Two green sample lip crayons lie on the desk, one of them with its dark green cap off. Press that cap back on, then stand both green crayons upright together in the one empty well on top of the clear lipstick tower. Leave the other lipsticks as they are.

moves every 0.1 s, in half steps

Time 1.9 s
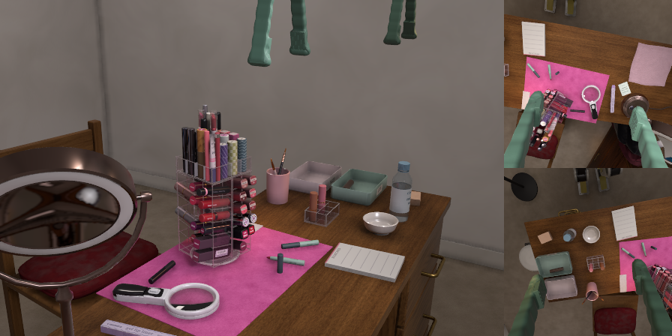C519 R582533555500600500450500413124e638413588 L511531462500600500451500413124e537432396

hold
R498506495500504500500e492508506 L499498491499502502500
R491518488501510503500e478524515 L497496473499508504500
R483532481501520504500e460542524 L493494449498514506500
R477546470502530507500e444556525 L489490424497520508500
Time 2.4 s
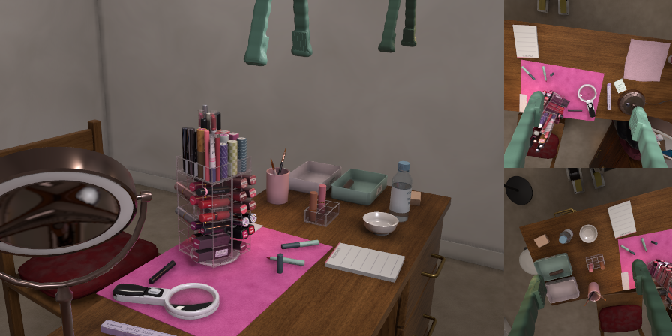C519 R580538552498600501441499419124e633418591 L510530454496600499444497417124e539432391

R470552464501534509500e436564518 L488488409498524512500e543490426
R471558462501536509500e436560501 L493490402498528512500e559482423
R472554465500536511500 L498490404498530512500e564486423
R473556467500536511500 L504496406497530509500e562498422
R473552469499536510500 L506500413499528508500e564508423
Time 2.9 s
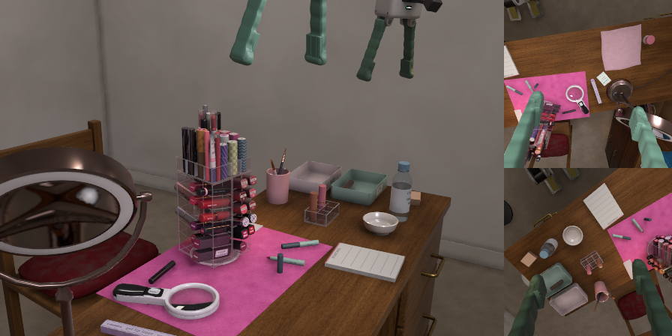C519 R572553543490599503418494443124e617432590 L510528429486599501425490435124e553431369

R473552469499536510500 L508508418501528509500e562520422
R472550471499534510500 L512514430502530507500e559528425
R474548472499532510500 L513516441504530508500e555532435
R477550475497532509500 L515524452504528508500e549542439
R476542477496532511500 L513526464506526508500e547542445
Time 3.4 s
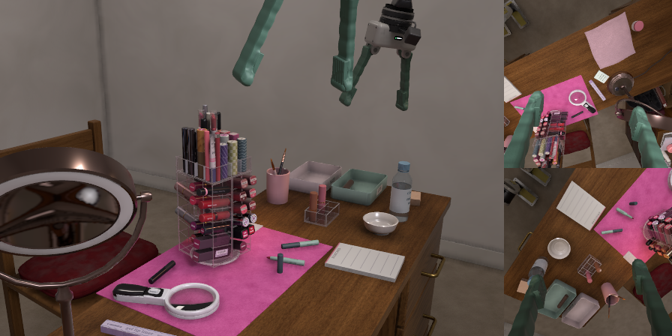C519 R565567535483598505405485472124e606443583 L513533413480598510411486457124e569440349

R478544477497530509500 L511530474508526507500e545540452
R476544477497532509500e465564490 L508534484510528508500e539544457
R475548474496534511500e463588502 L504542495511528510500
R475550474493534513500e466600505 L497546508511528510500
R475548476493534513460e472596501 L493548519510528512500
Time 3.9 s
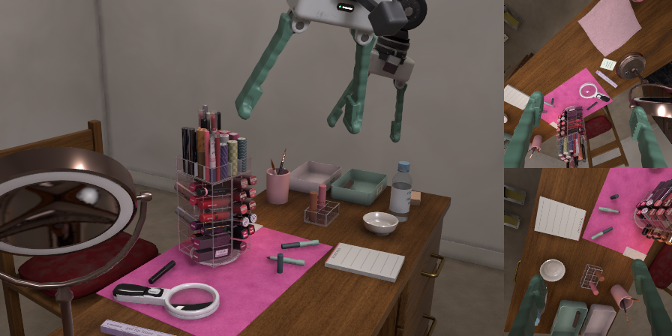C519 R559578529477597507403477499124e597462581 L514542411477594524404482477124e579452338

R474546478493536513460e477588494 L487552529510528512500
R476546479493534513460e481578487 L482556538510528512500
R476544479493534513500e484562479 L475560546509528512500
R476542479493534513500 L472562556507526511460
R477544481492532512460 L471566564503526510460
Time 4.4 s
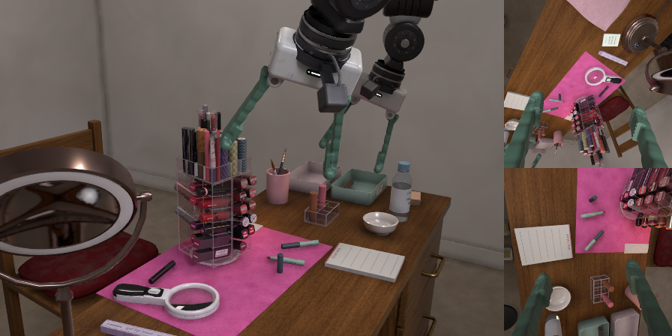C519 R552591523469594510412467535101e592481576 L508559424476589539404472503124e571466336

R477542481492532512460 L471564568501528509460
R476542483492532512460 L477562570495528507500
R477540481491532514460 L481560570492526506460
R476540483489532513460 L484560569490526505460e432628554
R478540484489532513473 L487558567488526504460e433608568
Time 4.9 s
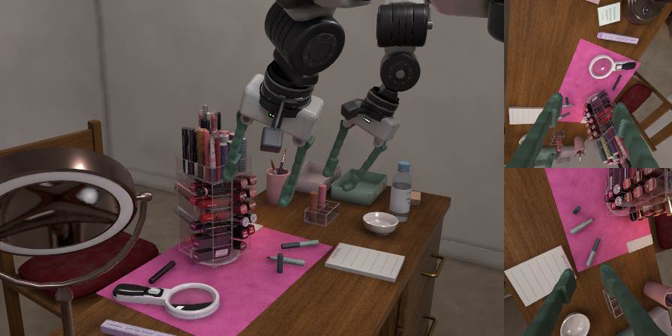C519 R545602518462592513431463562029e590493570 L502576442482590540410468529067e552498345

R478540484489534513500 L491556567483526505460e436594579
R478540484486534514500 L496556564482526504465e440580585
R476536485486532514500 L496550560482526504500e443550582
R481540487486530514500 L500550553482526504500e446528579
R479536486486530514500 L501544549481526506500e449514577
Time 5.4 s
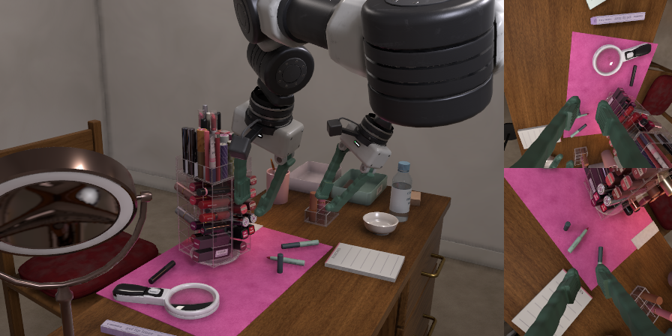C519 R540613514455588515458465584024e590505564 L501590458487595529422472556024e536515367

R479532488486530514500e512556490 L503542546478526507500e453504577
R481534489486530514500e517566493 L502540541478524507500e458502576
R480534491486530514500e515558493 L501536539480524508500e463500574
R480534491485530514500e512546490 L503536533480524508500e466498571
R480530491484530515500e512542490 L501532528480524508500e471492570
